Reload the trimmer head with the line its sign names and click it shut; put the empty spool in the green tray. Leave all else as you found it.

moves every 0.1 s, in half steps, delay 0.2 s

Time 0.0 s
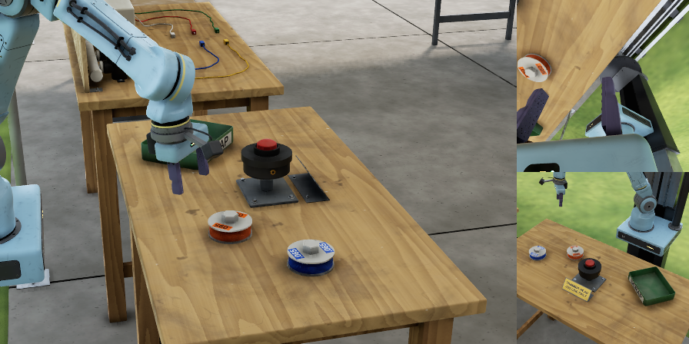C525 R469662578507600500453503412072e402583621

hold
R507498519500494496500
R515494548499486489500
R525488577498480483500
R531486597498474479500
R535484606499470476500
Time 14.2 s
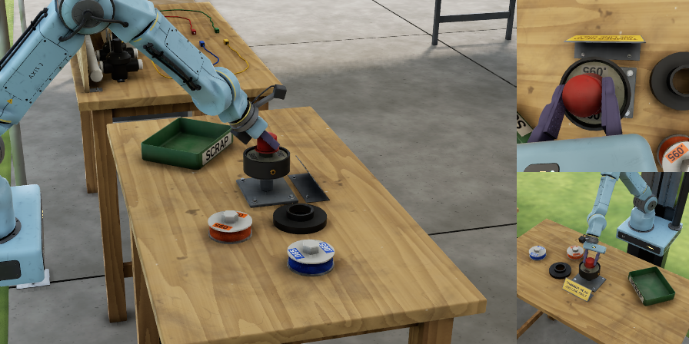C525 R512685684561573532547500412042e424595641

R499498498
R500496500
R500494500
R500490500
R496482500
R476468501
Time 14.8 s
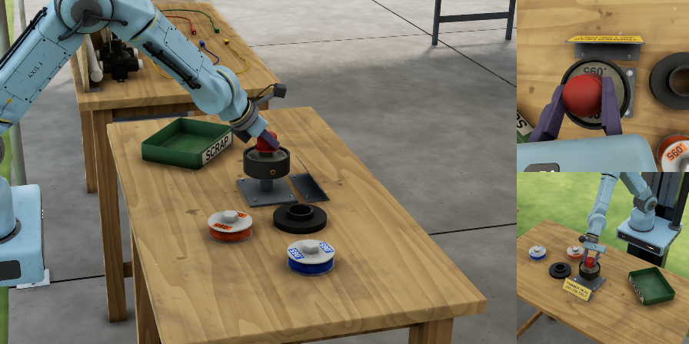C525 R512684683560573532547500412042e423594641

R453462499
R425478497500498500500
R406506496498496501500
R408542495498496501500
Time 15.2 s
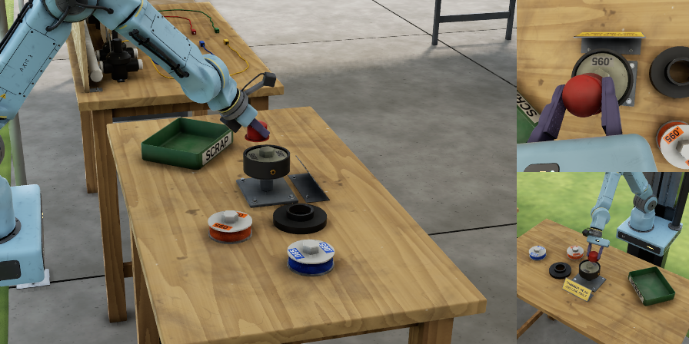C525 R504677683561573532547500412042e417589642

R420570497
R445592498501496502500
R464600500e571562453
R479598499500496500500e574570465
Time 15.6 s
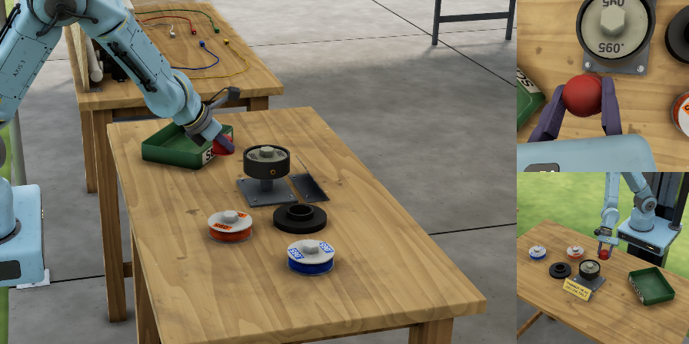C525 R486688683560573533549499413042e414588631

R491584500e565568474
R497562499e549554482
R498542501e533538490
R498520501e516518496
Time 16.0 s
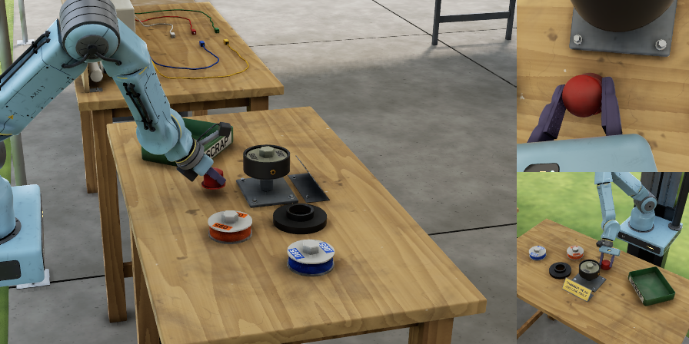C525 R482708683559573535551500414042e428602622

R499508498e504506500
R501504497500500500500e499500503
Re501500502
hold
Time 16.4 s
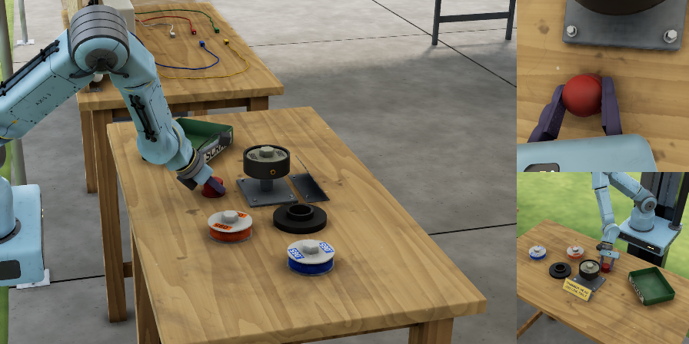C525 R482711683559573535551500414042e433607621

hold
R502502499
R502500499500500500510
hold
hold
